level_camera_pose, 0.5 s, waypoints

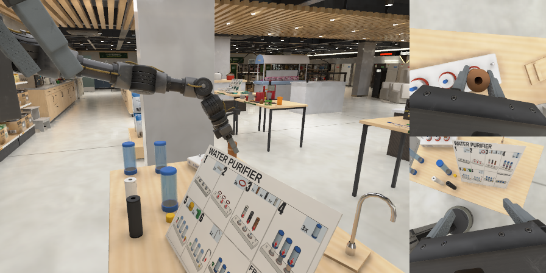R -189 -5 310, 32 86 39, 78 0 -63, 110. L 124 328 1024, 45 89 6, 15 -1 -99, 39. Base. Camera 480, 0 26 97, 100 0 0
R453499328532586539578500437110 L531582506545589506515499401039 B500500500

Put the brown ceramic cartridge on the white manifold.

R453499327532586539578499437110 L531583506545589507515500401022
